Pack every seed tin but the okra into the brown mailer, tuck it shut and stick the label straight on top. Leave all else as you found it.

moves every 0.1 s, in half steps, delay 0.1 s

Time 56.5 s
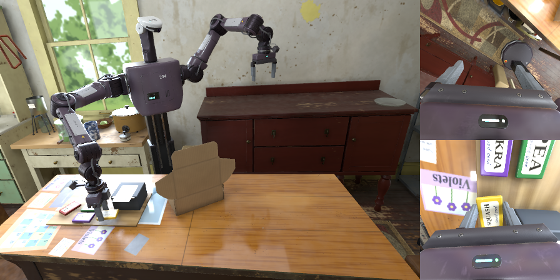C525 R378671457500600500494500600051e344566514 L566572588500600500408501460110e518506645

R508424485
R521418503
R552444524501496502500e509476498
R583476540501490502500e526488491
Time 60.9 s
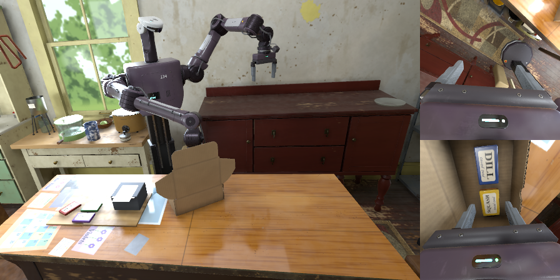C525 R475658494500600500456500590062e412565520 L566572588500600500408500460110e518506646

R411482491500490500500e384468446
R394498490501488502500e378474454
R390500491501486502500
R393500491501486502500
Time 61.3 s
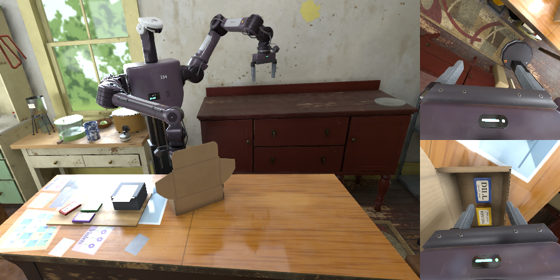C525 R453656491500600499448501586066e390559511 L566572588500600500408501460110e518506645

R394502492501488502500
R394502492500488500500
R393502494500488500500
R393500491501488502500e387488512
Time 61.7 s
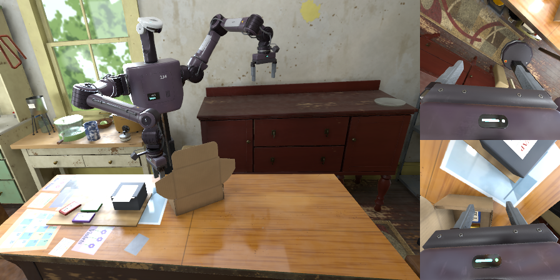C525 R432656489500600499441501581066e372558509 L566572588500600500408500460110e518506645

R392500489501486502500e389488520
R393500491500486500500e393492528
R394502492500488500500
R393500491498488501500
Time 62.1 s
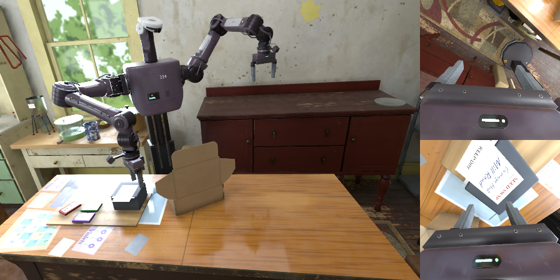C525 R408656487501600500433500575066e351555513 L566572588500600500408500460110e518506645

R391502492500488503500
R393500491501488502500
R393500491500488500500
R393500491500488500500e426512555
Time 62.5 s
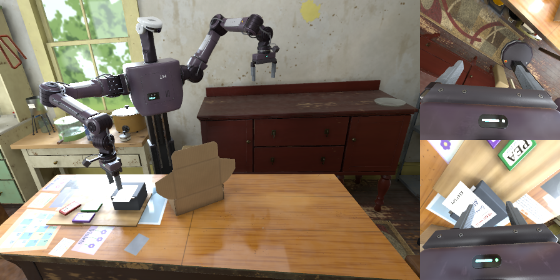C525 R383656484500600500427500568066e332556521 L566572588500600500408501460110e518506645

R393502491501488502500e437510553
R394500490498488501500
R396500491498488501500
R393500491500488500500
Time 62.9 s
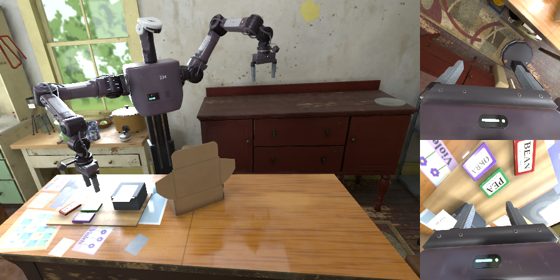C525 R359656481500600500421500561066e318559533 L566572588500600500408501460110e518507645

R391500492501488502500
R393498491498488501500
R403500493498488501500
R441500498
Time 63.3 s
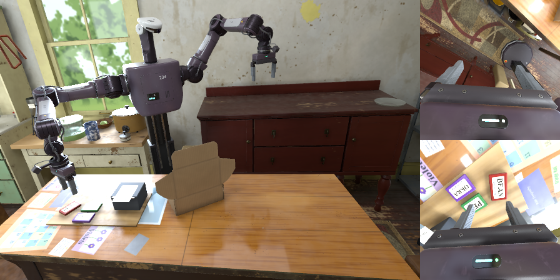C525 R335656478500600500415501553066e309564543 L566572588500600500408501460110e518507645

hold
hold
R507500505
R504506505
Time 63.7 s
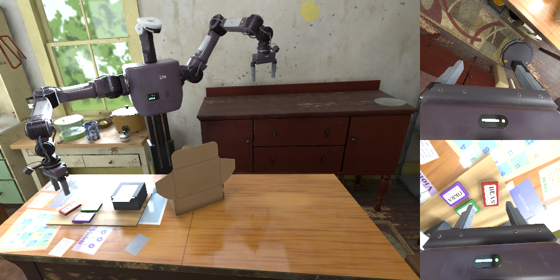C525 R330655477500600499414500552066e308565546 L566572588500600501408501460110e518507645

R504534507
R503566510
R503580510
R505578509502500499500e521512469 Le487490498
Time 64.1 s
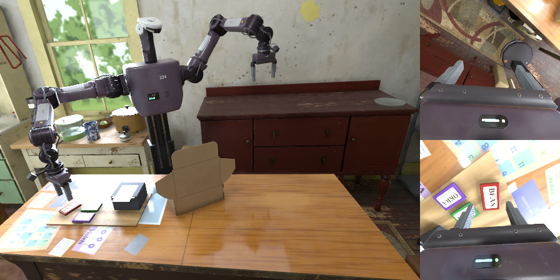C525 R330665478500600500414500551066e309566544 L566572588500600500408501460110e518507645

R506568508
R504554507
R504528505
R502510506
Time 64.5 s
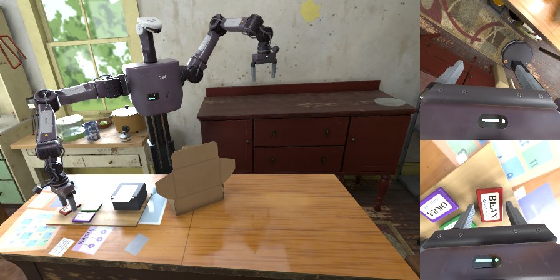C525 R331679479500600501414500551066e312568539 L566572588500600501408501460110e518506645

hold
R502500506
R504500505500500500460
R504500505500500500460
R501500504500500500460
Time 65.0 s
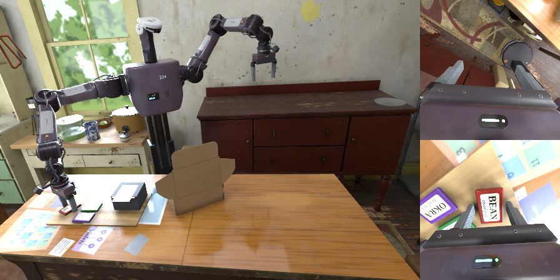C525 R331680479500600500414500551066e312568539 L566572588500600500408501460110e518506645

R501500504
R502500506
R502500506500500500460
R502500506500502500490
